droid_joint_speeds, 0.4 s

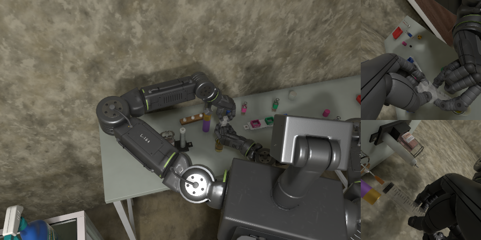R joints 86 11 -115 122 -33 -55 24, 406 178 1046, 90 43 0, -43 90 1, 15, tips 13 24 105, 19 51 106, 4 52 105, -9 36 47, -18 35 43. L joints 124 70 -115 127 110 -53 -13, 413 179 1084, 0 1 -100, -43 90 1, 5, tips 14 -31 103, 20 -52 105, 5 -45 104, -8 -34 48, -18 -34 43. Torso joints 742. Base. Camera -278 166 1902, 61 16 -78, 25 -97 0

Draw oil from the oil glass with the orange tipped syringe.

[0.00, 0.00, 0.00, 0.00, 0.00, 0.00, 0.00, 0.99, 0.000, 0.000, 0.000, 0.000, -0.003, -0.002, 0.000, 0.000, 0.000, 0.000, 0.000, 0.000, 0.000, 0.000, 0.000, 0.00, 0.00, 0.00, 0.00, 0.00, 0.00, 0.00, 0.99, 0.000, 0.000, 0.000, -0.001, 0.005, -0.002, 0.002, -0.002, 0.004, -0.002, -0.002, 0.001, 0.000, 0.000, 0.000, 0.000, 0.000, 0.000, 0.000]
